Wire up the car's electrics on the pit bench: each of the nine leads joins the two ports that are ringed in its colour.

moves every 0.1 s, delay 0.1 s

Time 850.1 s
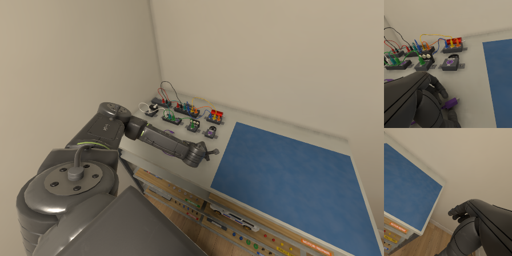C546 R624578226500600500559500581081t513490603i518589604m503590605r489590602l476588586e588563142 L515650351538592507518500402013t514479591i515443592m506463562r492467555l483467550e435578334 E537546

L501510498t500501499i500503499
L500506495t500495498i501507497m500500498r500499498l500500498e508501502
L500503494t500500499i500501499m499500500r499500500l499500500e505501501
L501501493t500500501i499497501e504501501
L501502493m500500501r500500501l500500501
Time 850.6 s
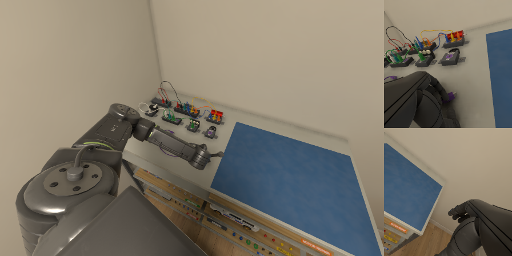C546 R624578226500600500559500581081t513490603i518589604m503590605r489590602l476588586e588563142 L516653349534594508521500402010t514477590i515446590m505463562r491467555l482467550e439579335 E537546

L500503493
L500503494
L499501497i499497501
L499497499
L497494504i500498501
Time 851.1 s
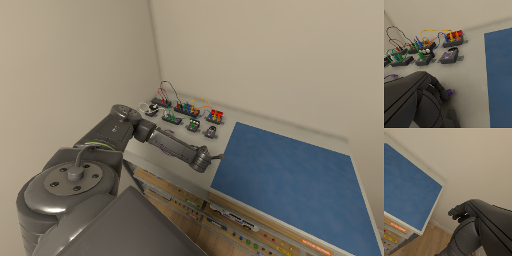C546 R624578226500600500559500581081t513490603i518589604m503590605r489590602l476588586e588563142 L516653347533594508521500402012t514478591i514443591m505463562r492466555l482467550e440580335 E537546

L495491508
L493492510i500501500
L493494510
L494497507
hold
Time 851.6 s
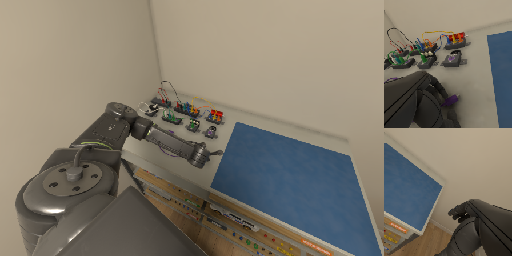C546 R624578226500600500559500581081t513490603i518589604m503590605r489590602l476588586e588563142 L514650351534594507521500402012t514478591i514443592m505463562r492466555l482467550e437577335 E537546

L498499501
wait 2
L502503498500501500500
L505506498
L505508497
L503507498500501500500
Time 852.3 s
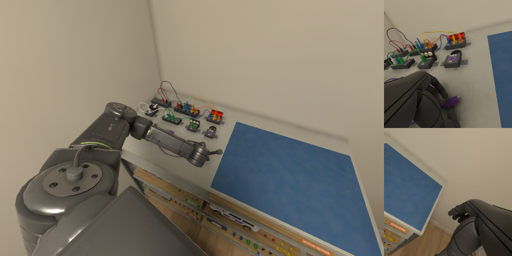C546 R624578226500600500559500581081t513490603i518589604m503590605r489590602l476588586e588563142 L515651351534594507520500402012t514478591i514443592m505463562r492466555l482467550e438578335 E537546

L500505498
L499503497
L500502495
L500502494
L501502493
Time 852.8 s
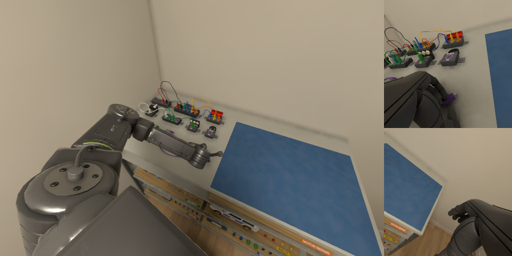C546 R624578226500600500559500581081t513490603i518589604m503590605r489590602l476588586e588563142 L516652350534594507520500402012t514478591i514444591m505463562r492466555l482467550e439579335 E537546

L501503493
L501504493
L500505493i500499502
hold
hold
